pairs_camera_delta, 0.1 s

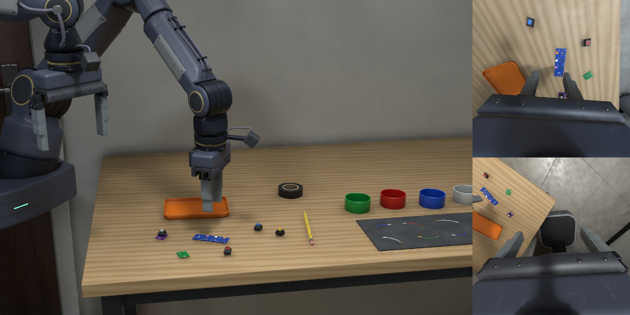R -288 -39 1145, 1 95 33, -69 24 -68, 110. L -50 93 1369, 1 94 33, -32 31 -89, 46. Camera 1413, -1 -95 -33

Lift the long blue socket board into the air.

R: position x=+0 y=+0 z=+0 | L: position x=+7 y=+33 z=-10 rotation rx=+0.0 ry=-1.9 rz=-0.6
